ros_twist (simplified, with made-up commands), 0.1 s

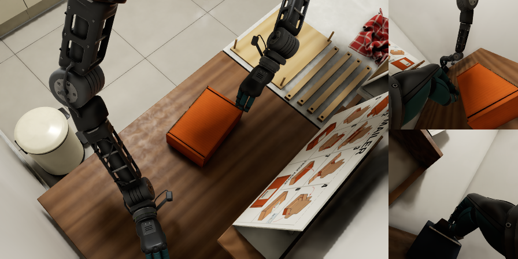R 522 -434 110, 84 -20 -50, 49 -13 86, 0, tips 15 39 123, 21 50 125, 4 51 124, -12 47 121. L 225 12 141, 12 -31 -94, -35 87 -34, 0, tips 14 -40 124, 21 -48 125, 4 -49 125, -12 -51 121. Base. Camera 580 -443 1079, -34 27 -90, 53 84 5

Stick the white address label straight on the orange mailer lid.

right_twist: {linear: {x: 0.006, y: -0.002, z: 0.112}, angular: {x: 0.00, y: 0.00, z: 0.00}}
right_gripper: {position: 0.000}
right_thumb: {thumb_x: 0.000, thumb_y: 0.000, thumb_z: 0.000}
right_index: {index_x: 0.000, index_y: 0.000, index_z: 0.000}
right_middle: {middle_x: 0.000, middle_y: 0.000, middle_z: 0.000}
right_ring: {ring_x: 0.000, ring_y: 0.000, ring_z: 0.000}
left_twist: {linear: {x: 0.000, y: 0.000, z: 0.000}, angular: {x: 0.00, y: 0.00, z: 0.00}}
left_gripper: {position: 0.000}
left_thumb: {thumb_x: 0.000, thumb_y: 0.000, thumb_z: 0.000}
left_index: {index_x: 0.000, index_y: 0.000, index_z: 0.000}
left_middle: {middle_x: 0.000, middle_y: 0.000, middle_z: 0.000}
left_ring: {ring_x: 0.000, ring_y: 0.000, ring_z: 0.000}
cmd_vel: {linear: {x: 0.000, y: 0.000}, angular: {z: 0.00}}
